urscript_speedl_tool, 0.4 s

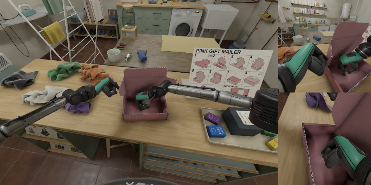R 10 557 385, -5 99 -16, -78 6 62, 0, tips 21 44 80, 18 45 123, 6 44 74, -10 41 66, -23 39 60. L -101 438 418, 72 68 13, -10 29 -95, 0, tips 21 -44 80, 16 -52 126, 6 -44 75, -10 -40 66, -23 -39 60. Base. Head 0 46. Camera 572, 0 73 68, 100 0 0

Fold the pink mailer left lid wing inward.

speedl(in_tool([0.000, 0.000, 0.000, 0.00, 0.00, 0.00]), a=5) # right
rq_move(255) # right
set_thumb([0.000, 0.000, 0.000]) # right
set_index([-0.001, 0.003, 0.000]) # right
set_middle([0.000, 0.000, 0.000]) # right
set_ring([0.000, 0.000, 0.000]) # right
set_little([0.000, 0.000, 0.000]) # right
speedl(in_tool([0.060, -0.030, 0.049, 0.40, -0.42, 0.32]), a=5) # left
rq_move(255) # left
set_thumb([0.000, 0.000, 0.000]) # left
set_index([0.003, 0.008, -0.004]) # left
set_middle([0.000, 0.000, 0.000]) # left
set_ring([0.000, 0.000, 0.000]) # left
set_little([0.000, 0.000, 0.000]) # left
set_base([0.000, 0.000, 0.000])
set_head([0.00, 0.00])
